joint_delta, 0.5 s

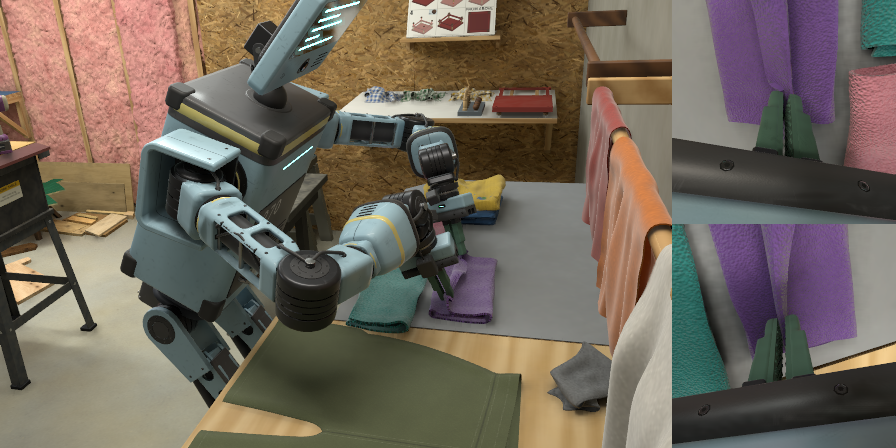R joints 99 35 -81 117 60 -79 -18, 489 -74 884, 33 23 -92, 93 11 36, 5. L joints 99 44 -80 120 66 -74 -34, 486 123 888, 29 -26 -92, -89 28 -36, 4. Torso joints 406. Base. Camera 689 -1219 1512, -32 87 -38, 94 32 -7

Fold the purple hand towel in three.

R493502494504487501502502 L496496493499491496494502 B500500500
